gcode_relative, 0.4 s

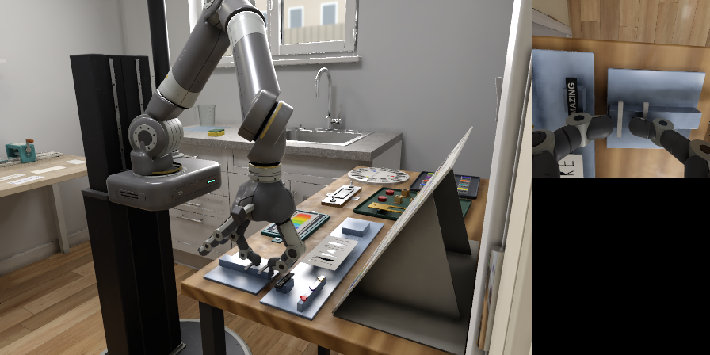R 513 -170 28, -4 0 -100, -100 -1 4, 16, tips 0 -21 158, 30 125 157, 0 19 160, -30 125 157. Camera 864 -718 379, -51 82 -26, 85 52 -2

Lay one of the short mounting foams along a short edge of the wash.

G91 G1 X-0.1 Y0.0 Z-1.2 A0.0 B0.0 C0.0 S9.1
M100 (thumb) 0.0 3.4 0.0
M100 (middle) 0.0 -5.5 0.0
